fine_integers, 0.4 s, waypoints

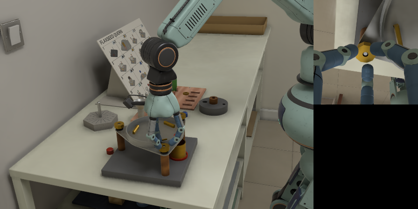R 396 423 135, 0 0 -100, -30 -95 0, 25, tips 0 -20 146, 18 5 145, -18 14 146. Base. Camera 87 1248 647, 33 -85 -41, -94 -34 -5
39610,42327,13479,31014,-4767,75,2510,0,-2030,14581,1824,473,14526,-1785,1370,14637,0,0,0

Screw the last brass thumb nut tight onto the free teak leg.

39477,42306,13556,30593,7113,38,3367,0,-2501,14662,2215,1123,14615,-2059,1427,14641,-5,-14,1
